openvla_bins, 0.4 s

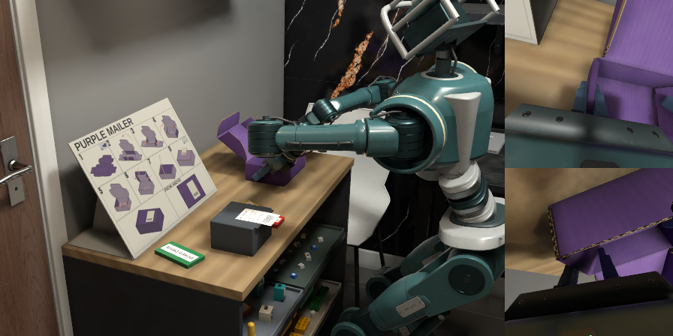R 85 -44 1921, -65 62 44, -42 20 -89, 35. L 17 24 1792, -64 55 54, 42 -34 84, 9. Base. Camera 1489, -1 -93 -37

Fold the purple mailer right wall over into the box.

128 126 135 161 127 132 0 128 128 128 128 128 128 0 128 128 128
